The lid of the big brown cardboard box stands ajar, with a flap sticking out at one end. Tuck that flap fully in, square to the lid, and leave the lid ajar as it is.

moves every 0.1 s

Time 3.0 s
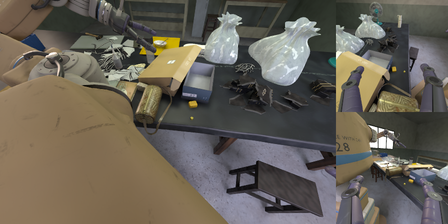C554 R577573249427507568567495574126t500426646i500574647e601575152 L485552370587550504506496400126t500575646i500426647e395535321

R500499499 L500498499
L506501503502500502500
L516505509505499506500
L527508515508499510500
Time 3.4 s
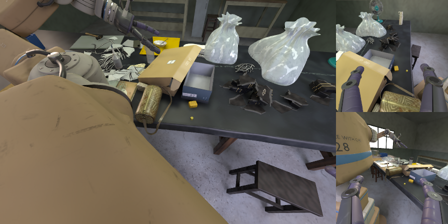C554 R578573249427507568567496574126t500426646i500574647e601575152 L490554373584554506507500400126t500575646i500426647e397534324

L535511520510499513500
R499499498 L538513522511499514500
L538514523512498515500
L538514523512498515500
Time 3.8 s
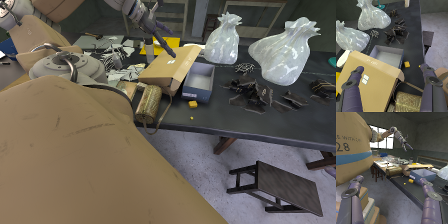C554 R577573248427507568567496574126t500426646i500574647e601575152 L505561383571569517507517402126t500575646i500426647e410531341

L539515523512498515500
L539517523512498515500e564514538
Re501498501 L538519523512498515500e561503528
L536518523512498515500e556494519
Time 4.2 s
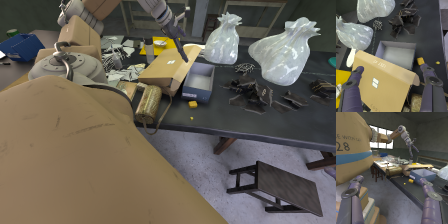C554 R577574248427507568567496574126t500426646i500574647e600575151 L520570393555578529503533406126t500575646i500426647e434535356

L536519523513498515500e557490514
L535523523513498516500e555488509
L533525524513498516500e555487505
L527526524513498515500e551491501
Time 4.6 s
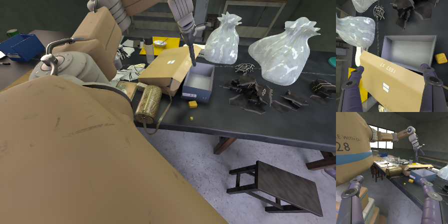C554 R577574248427507568567496574126t500426646i500574647e600575151 L534580404536583543495548412126t500575646i500426647e456531361

L521530521512499513500e544498499
R499499499 L513530517511499512500e536505497
L504527511509499510500e526509498
L499519506506499506500
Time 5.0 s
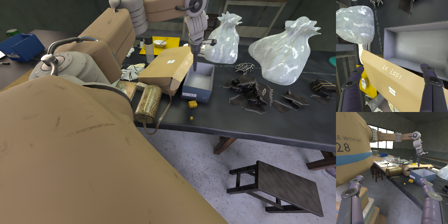C554 R577573248427507568567496574126t500426646i500574647e600575151 L538592410522581554488557419126t500575646i500426647e470531361

hold
hold
hold
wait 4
L498497498
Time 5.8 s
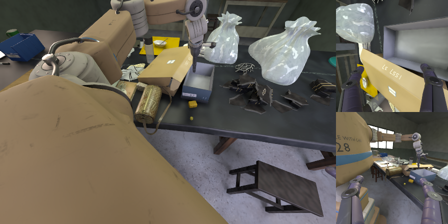C554 R577573248427507568567496574126t500426646i500574647e600575151 L538593411522581555488558420126t500575646i500426647e471532361

hold
L499498499
L500499499500500501500
L498500499501500501500
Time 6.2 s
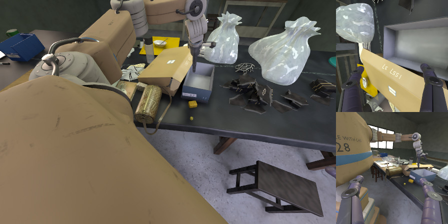C554 R577573248427507567567496574126t500426646i500574647e600575151 L538592411521581555487558420126t500575646i500426647e471532361

L492505502502500500500
L486511504503500499500
L485511505503500499500
L486509505
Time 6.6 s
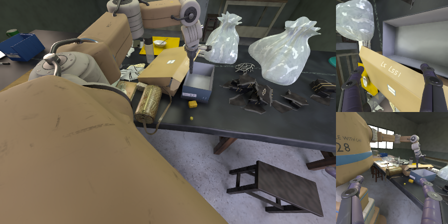C554 R577573248427507567567496574126t500426646i500574647e600575151 L534596412522579558488561422126t500575646i500426647e466534361

L489509503501500499500
L490510502502500499500
L490509502502500499500
L490507502502500499500
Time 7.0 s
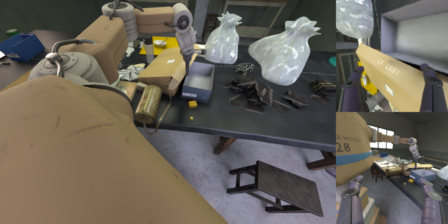C554 R577573248427507567567496574126t500426646i500574647e600575151 L530601414522577560488563423126t500575646i500426647e461537362

L489506502502500499500
L488506502503500499500
L487505503503500499500
L488504503
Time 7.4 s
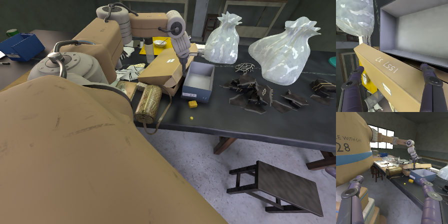C554 R577573248427507567567496574126t500426646i500574647e600575151 L525604415523575562490566425126t500575646i500426647e456539361

L490502503
L494500501
L496499500501500500500
hold
